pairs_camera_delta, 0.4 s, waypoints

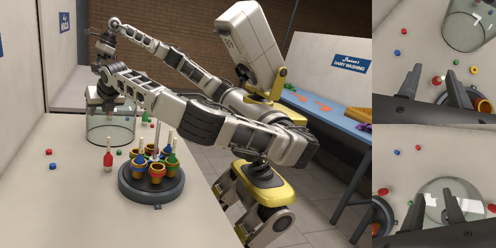R -387 -227 990, -42 89 16, -58 -40 71, 30. L -291 -43 776, -48 44 76, 82 -10 57, 40. Base. Camera 571, 16 -91 -39

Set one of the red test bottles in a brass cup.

L: position x=+11 y=+59 z=+65 rotation rx=-1.6 ry=+9.1 rz=+3.9 | base forward=+0 left=+0 turn_left=+0.0
